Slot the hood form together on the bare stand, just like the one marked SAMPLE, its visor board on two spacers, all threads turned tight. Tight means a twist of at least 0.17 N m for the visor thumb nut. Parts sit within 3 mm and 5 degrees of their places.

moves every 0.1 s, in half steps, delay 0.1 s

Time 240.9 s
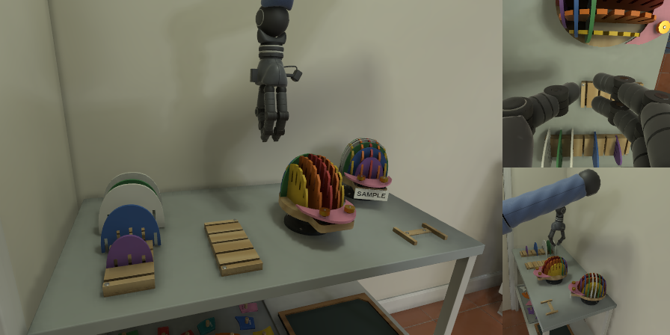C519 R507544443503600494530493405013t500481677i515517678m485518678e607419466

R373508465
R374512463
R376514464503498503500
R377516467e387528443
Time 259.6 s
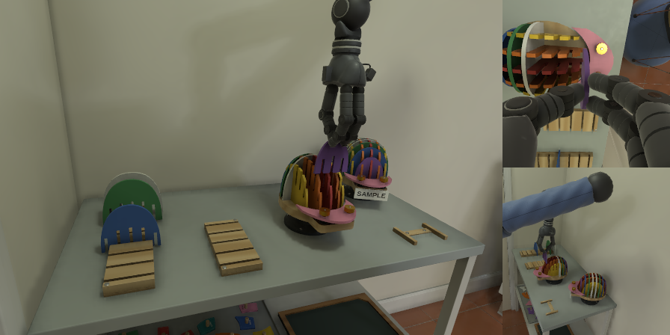C519 R549542423501600493533493406000t500488676i515511677m485510678e640420472

hold
hold
hold
R501502498
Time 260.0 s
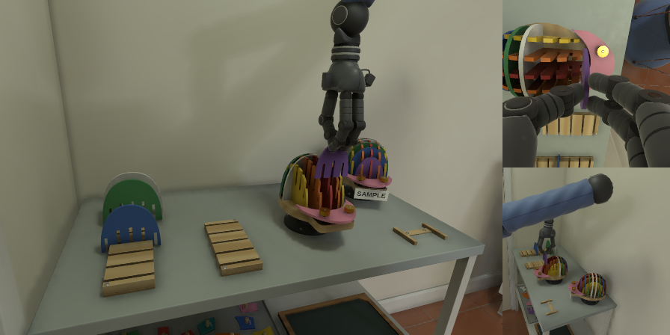C519 R549544423502600494533493406000t500488676i515511677m485510678e640421472

R500512500498500499500
R500526500
R499534497
R499538497
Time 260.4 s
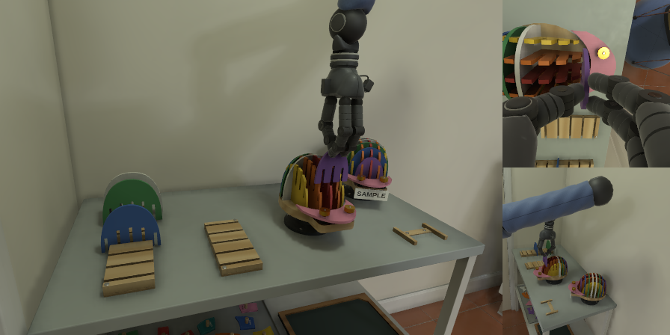C519 R549548424503600493533492406000t500488676i515511677m485510678e639424473

R500538496e491520507
R500530496e493516506
R502518496t500516493i500487494m500487494
R501508498t500505498i500496498m500495498
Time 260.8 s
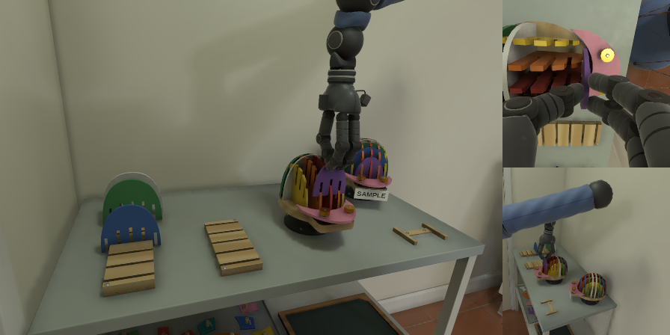C519 R549556423503600493533492406000t500488676i515511677m485510678e636427475

R501502498t500499500i500501500m500501500
Rt500498500i500502500m500502500
R500494496t500497500i500503500m500503500
Ri500503500m500503500
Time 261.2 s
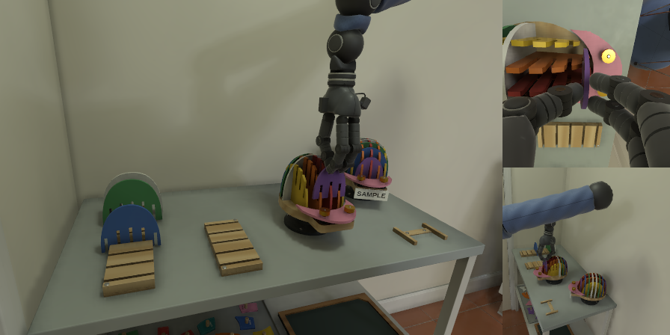C519 R549557424502600493533492406005t500486676i515513678m485512678e636429475

hold
Rt500499500m500503500
Rt500499500i500501500
R499494497t500498500
R499478497i500501500
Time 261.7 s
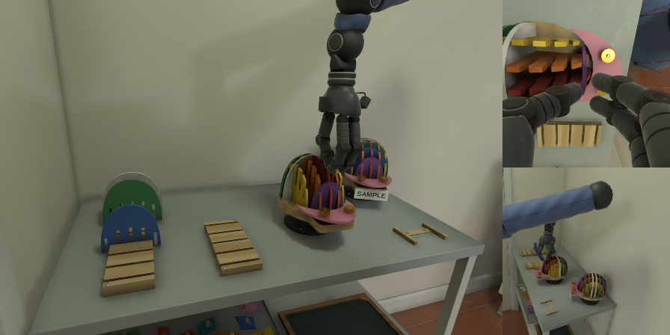C519 R549556424502600493533492406010t500484676i515516678m485516678e636428475

R493462495t500498500i500502500m500501500
R469462491
R439472485m500501500
R407482479e409482483
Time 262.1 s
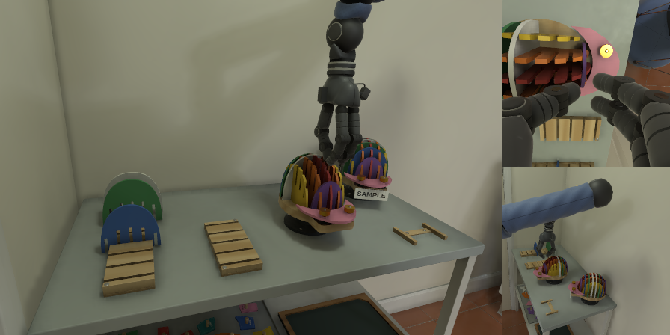C519 R546551423502600493533493406013t500481676i515517678m485517678e635425474

R387490475e390484477
R374496474502500501500e381492473
R373500471e384502472
R375502472501502503500e386506466
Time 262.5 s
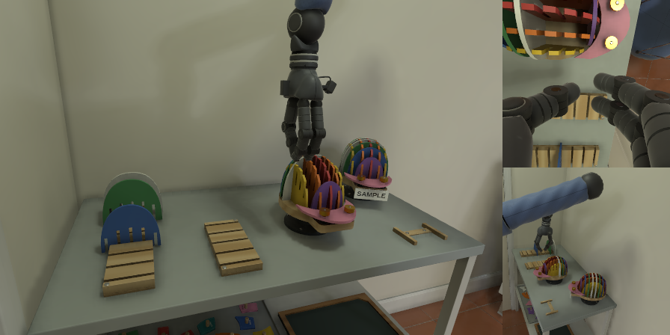C519 R523549419503600493533492406014t500481676i515518678m485517678e612422468

R376508475
R374510474503500503500
R372512473
R370514472e391522449
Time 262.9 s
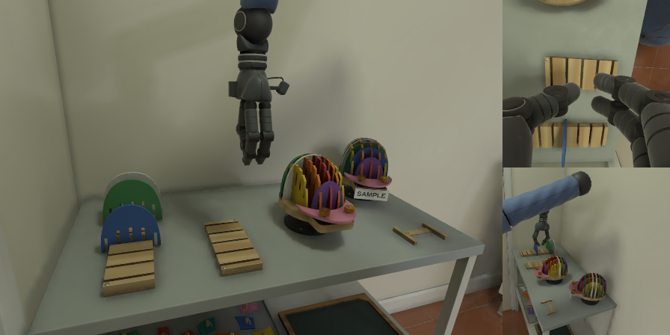C519 R496551413503600494533493406014t500481676i515518678m485517678e586423460

R374518474501502503500e395526446
R374520474503502503500e395532441
R376524475e397534436
R376530475e399540430
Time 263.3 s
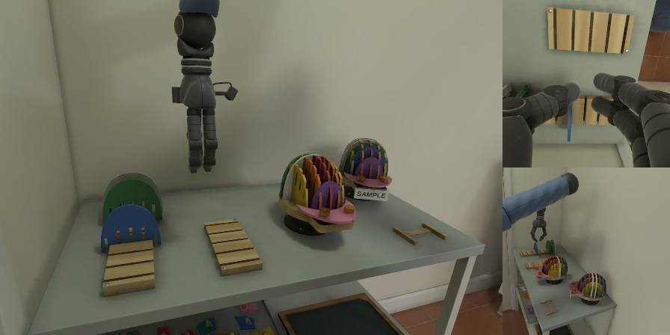C519 R468555408503600494532494406014t500481676i515518678m485517678e563428447

R380536476e401548427
R392540477503502503500
R412544482
R444544489
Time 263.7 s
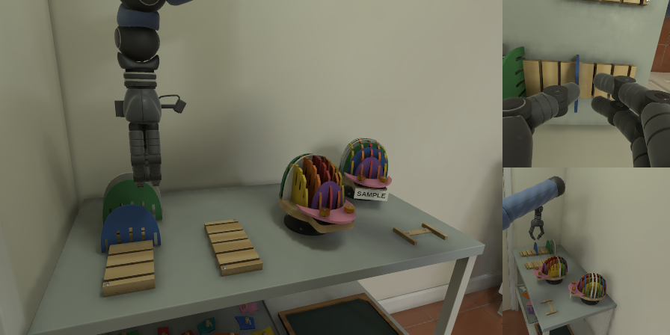C519 R443563402503600495532494405014t500481676i515518678m485517678e542437431

R476540496
R496524500
hold
hold
